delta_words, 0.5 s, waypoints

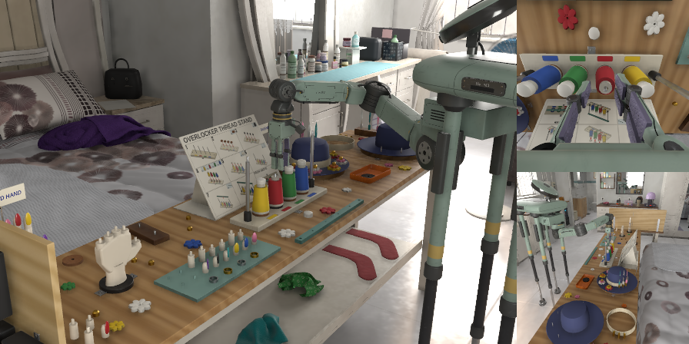R 80 605 1882, 1 100 0, -59 0 -81, 40. Base. Camera 786, 0 32 95, 100 0 0

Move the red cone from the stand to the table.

R left 21 down 41 away 9 tipaway 0 close 17 B500500500
